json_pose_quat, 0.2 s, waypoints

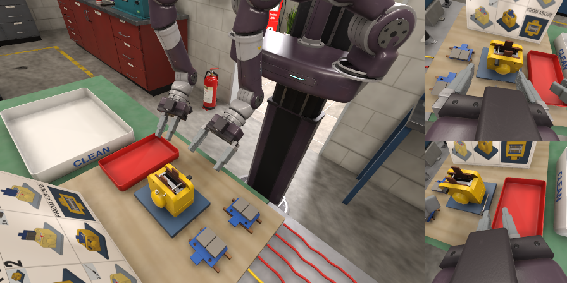R 440 -198 131, 72 30 -62, 38 -92 -1, 28. L 430 -10 161, 82 0 -58, 0 -100 0, 94. Base. Camera 751 284 602, -57 -49 -66, -69 72 7
{"right": {"position": [0.440, -0.198, 0.131], "rotation": [0.087, -0.884, -0.175, -0.426], "gripper": 0.028}, "left": {"position": [0.430, -0.010, 0.161], "rotation": [0.001, -0.888, -0.001, -0.460], "gripper": 0.094}, "base": [0.000, 0.000, 0.000]}

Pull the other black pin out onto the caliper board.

{"right": {"position": [0.440, -0.197, 0.131], "rotation": [0.085, -0.883, -0.173, -0.427]}, "left": {"position": [0.465, -0.018, 0.141], "rotation": [0.002, -0.889, -0.002, -0.457], "gripper": 0.030}, "base": [0.001, 0.001, 0.000]}
